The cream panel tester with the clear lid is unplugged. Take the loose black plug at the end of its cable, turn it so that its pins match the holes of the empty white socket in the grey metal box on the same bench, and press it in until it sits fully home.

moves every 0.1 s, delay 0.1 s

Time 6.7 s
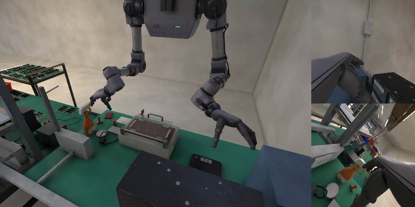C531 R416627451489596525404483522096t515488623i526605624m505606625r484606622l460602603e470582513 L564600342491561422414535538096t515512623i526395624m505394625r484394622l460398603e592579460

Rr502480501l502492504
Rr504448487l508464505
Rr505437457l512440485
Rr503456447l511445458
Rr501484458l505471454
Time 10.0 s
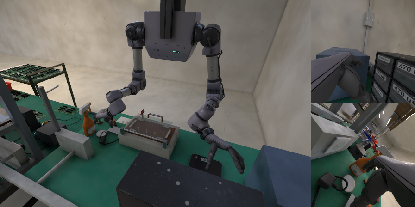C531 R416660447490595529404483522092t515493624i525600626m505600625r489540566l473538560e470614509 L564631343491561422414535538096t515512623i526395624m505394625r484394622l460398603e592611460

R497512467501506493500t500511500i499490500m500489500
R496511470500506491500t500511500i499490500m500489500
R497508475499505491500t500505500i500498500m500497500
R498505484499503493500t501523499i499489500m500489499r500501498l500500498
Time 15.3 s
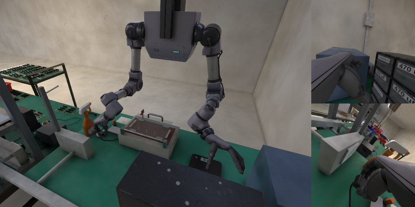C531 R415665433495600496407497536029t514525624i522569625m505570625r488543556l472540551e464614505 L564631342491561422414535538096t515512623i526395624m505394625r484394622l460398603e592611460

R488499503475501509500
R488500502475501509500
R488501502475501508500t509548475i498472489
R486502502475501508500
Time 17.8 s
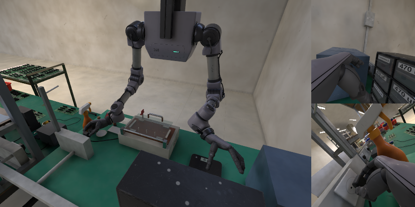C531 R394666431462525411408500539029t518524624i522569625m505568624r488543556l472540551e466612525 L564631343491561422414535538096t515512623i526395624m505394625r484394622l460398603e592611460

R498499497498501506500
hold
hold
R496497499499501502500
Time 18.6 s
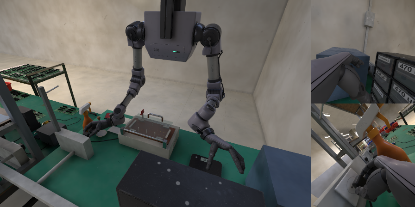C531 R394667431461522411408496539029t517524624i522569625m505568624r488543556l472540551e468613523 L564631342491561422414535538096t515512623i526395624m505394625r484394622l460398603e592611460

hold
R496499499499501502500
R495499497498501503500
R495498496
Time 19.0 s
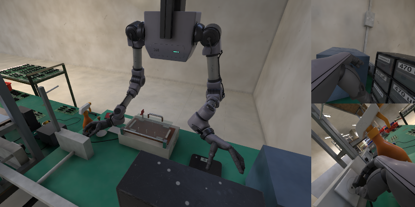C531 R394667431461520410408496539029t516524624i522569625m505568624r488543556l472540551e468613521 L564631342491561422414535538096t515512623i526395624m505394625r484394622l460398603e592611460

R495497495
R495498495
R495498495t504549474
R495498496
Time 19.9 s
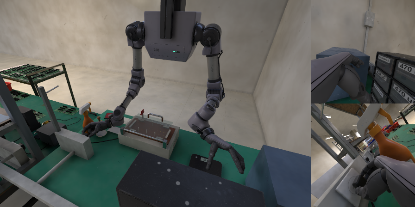C531 R393667429461520410408496539029t516524624i522569625m505568624r488543556l472540551e467613519 L564631343491561422414535538096t515512623i526395624m505394625r484394622l460398603e592611460

R494497493
R493496491
R492495488
R491494486
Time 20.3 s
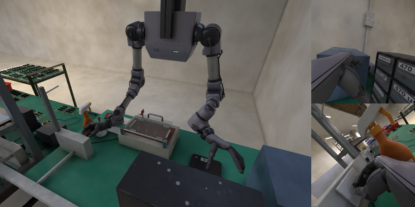C531 R393667428460520410408496540029t516524624i522569625m505568624r488543556l472540551e467613519 L564632343491562422414535538096t515512623i526395624m505394625r484394622l460398603e592611460

R490494484
R490495486t506549474i498474490
R489494483
R488493480
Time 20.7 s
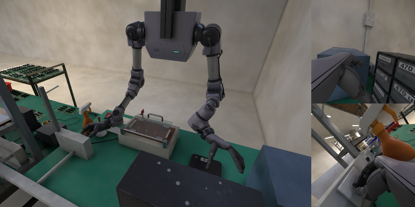C531 R392667426460520410408496540029t516524624i522568625m505568624r488543556l472540551e466614517 L565632343491562422414535538096t515512623i526395624m505394625r484394622l460398603e592611460

R487492478
R486491476
R487492477
R487491478
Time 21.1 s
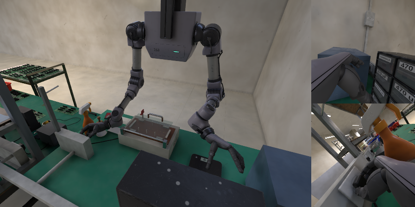C531 R391667425460521411408496540029t516523624i522568625m505567623r488543556l472540551e465614515 L565632344491562422415535538096t515512623i526395624m505394625r484394622l460398603e592611460

hold
hold
R491493484t502528491i499487496m500489496
R493495490t500501500i500499500m500499500
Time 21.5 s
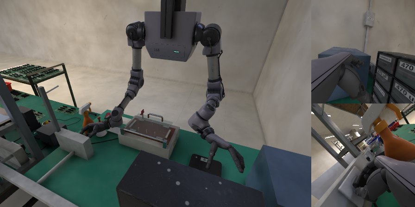C531 R391667425461521411408496540029t516523624i522568625m505567623r488543556l472540551e465614515 L565632344491562422414535538096t515512623i526395624m505394625r484394622l460398603e592611460

R495497495t500499500i500501500m500500501
R498498498m500501500
R500500501t501501500i500501500m500501500
Ri500502500m500501499
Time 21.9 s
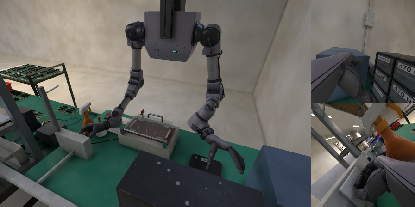C531 R391666425460519410408495540034t516520624i522569625m505568623r488543556l472540551e465614515 L564631342491561422414535538096t515512623i526395624m505394625r484394622l460398603e592611460

Rt501497499i500505500m500505500r500500501
R500499501t500493499i501509500m500510501r500498505l500499504
R503497505t499490499i501512500m500513502r500497506l501498505
R506493509t499491501i501512501m500514502r500498507l501498506
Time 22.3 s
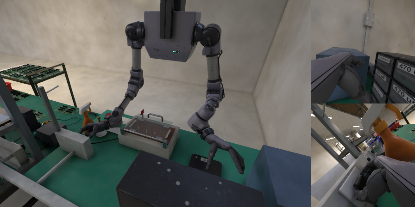C531 R391666425460519410409495540045t516515624i523576625m505575624r488541558l472539553e465614515 L564631342491561422414535538096t515512623i526395624m505394625r484394622l460398603e592611460

R514485515501499500500t499493501i501511501m500512501r500499506l500499504
R520477519503498501500i501506501r500500504l500499503
R526470522506496503500i500502500m500502500l500500502
R528466522507495504500i500499499m500499500r500500501
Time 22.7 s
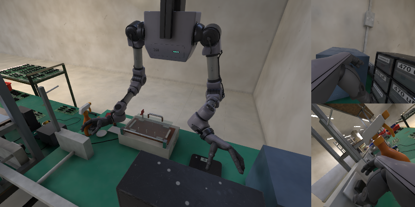C531 R398659432461522411408493538066t515507624i524588626m505589625r489540565l473538558e470612526 L564631342491561422414535538096t515512623i526395624m505394625r484394622l460398603e592611460

R527467520506494504500m500498500l500500501
R524471517506495503500
R518478512504496502500
R511486507502497502500
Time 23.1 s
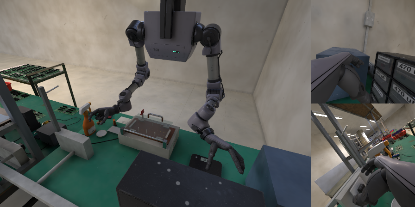C531 R409646440466529411406485531065t515506624i524586625m505587625r489540566l473538559e477607543 L564631342491561422414535538096t515512623i526395624m505394625r484394622l460398603e592611460

hold
R501498501
R500500500500500500500
hold
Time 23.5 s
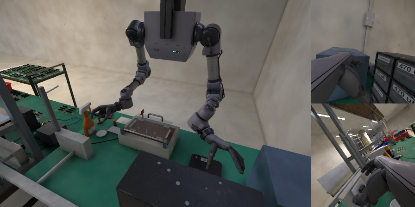C531 R411643441467530410406483529065t515506624i524586625m505587625r489540566l473537559e478605547 L564631342491561422414535538096t515512623i526395624m505394625r484394622l460398603e592611460

hold
hold
hold
hold
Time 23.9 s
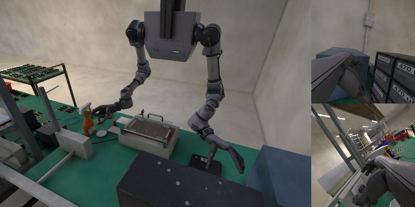C531 R411643441467530410406483529065t515506624i524586625m505587625r489540566l473537559e478605547 L564631342491561422414535538096t515512623i526395624m505394625r484394622l460398603e592611460

hold
hold
hold
hold
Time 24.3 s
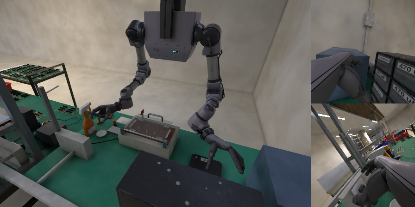C531 R411643441467530410406483529065t515506624i524586625m505587625r489540566l473537559e478605547 L564631342491561422414535538096t515512623i526395624m505394625r484394622l460398603e592611460

done
